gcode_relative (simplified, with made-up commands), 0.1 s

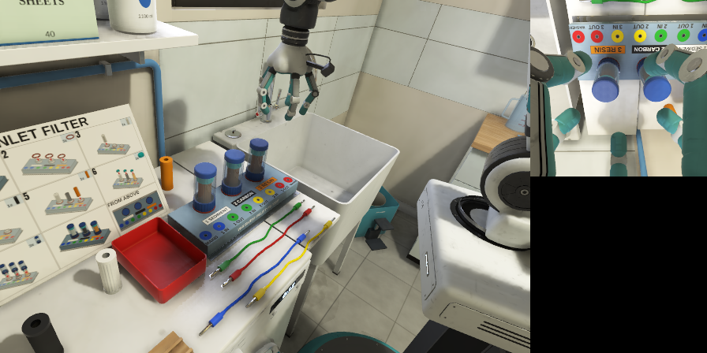R 539 -134 311, -1 0 -100, 95 31 -1, 82, tips 0 -50 147, 46 -15 147, 28 39 147, -28 39 147, -46 -15 147. Base. Camera 350 576 599, 23 -79 -57, -92 -36 14

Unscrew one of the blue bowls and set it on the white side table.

G91 G1 X5.4 Y-4.4 Z-7.8 A-0.2 B0.0 C-4.4 S79.8
M100 (thumb) 0.0 2.4 0.5
